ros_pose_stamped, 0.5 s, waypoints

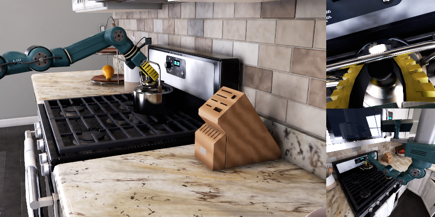R 684 17 173, 68 1 -73, 2 -100 1, 31. Base. Camera 192 -1342 411, 35 90 -25, 93 -37 0
pose: {position: {x: 0.6838, y: 0.0165, z: 0.1730}, orientation: {x: -0.931, y: -0.011, z: -0.365, w: 0.002}}
gripper: {position: 0.0310}
base: {forward: 0.0000, left: 0.0000, turn_left: 0.000}

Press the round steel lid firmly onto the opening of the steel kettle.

pose: {position: {x: 0.6837, y: 0.0170, z: 0.1650}, orientation: {x: -0.930, y: -0.011, z: -0.366, w: 0.002}}
gripper: {position: 0.0213}
base: {forward: 0.0000, left: 0.0002, turn_left: 0.000}
